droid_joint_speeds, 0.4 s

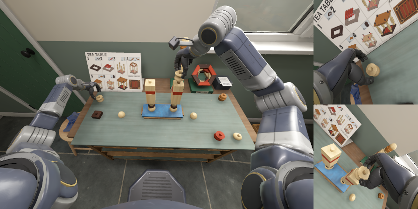R joints 30 89 -57 92 64 -95 38, 544 -97 340, 0 0 -100, 97 26 0, 42, tips 14 17 124, 23 74 125, 6 74 125, -10 43 56, -22 42 51. L joints 54 65 -65 50 63 -55 -12, 637 461 78, 0 -1 -100, -100 0 0, 64, tips 15 -7 124, 24 -86 125, 7 -86 125, -10 -40 66, -21 -40 59. Torso joints 561. Base. Camera 110 4 636, 62 2 -78, 3 -100 0

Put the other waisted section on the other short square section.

[0.00, 0.00, 0.00, 0.00, 0.00, 0.00, 0.00, 0.72, 0.000, 0.000, 0.000, 0.000, 0.000, 0.000, 0.000, 0.000, 0.000, 0.000, 0.000, 0.000, 0.000, 0.000, 0.000, 0.00, -0.01, 0.01, -0.02, 0.01, 0.01, -0.03, 0.33, 0.000, 0.000, 0.000, 0.000, 0.000, 0.000, 0.000, 0.000, 0.000, 0.000, 0.000, 0.000, 0.000, 0.000, 0.000, 0.000, 0.000, 0.000, 0.000]
